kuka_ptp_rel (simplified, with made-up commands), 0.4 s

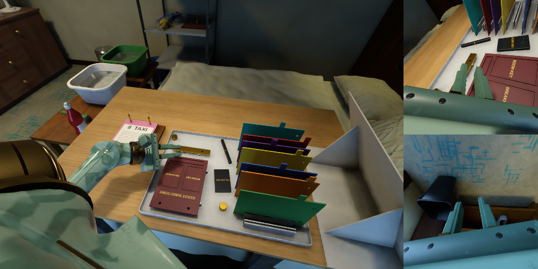R joints -21 19 -15 47 129 28 -72, 23 -442 456, 10 -41 -91, 79 59 -18, 30. L joints -25 23 28 119 96 -54 104, 389 366 871, 83 -39 -41, -56 -63 -54, 15. Torso joints 323. Base. Head 39 46. Camera 134 51 1360, 54 44 -72, 63 -78 0

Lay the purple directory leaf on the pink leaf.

R: PTP_REL {A1 0.11, A2 -0.05, A3 0.02, A4 -0.23, A5 -0.11, A6 -0.12, A7 0.13}
L: PTP_REL {A1 13.53, A2 5.90, A3 -11.55, A4 -13.62, A5 21.28, A6 -8.26, A7 1.94}
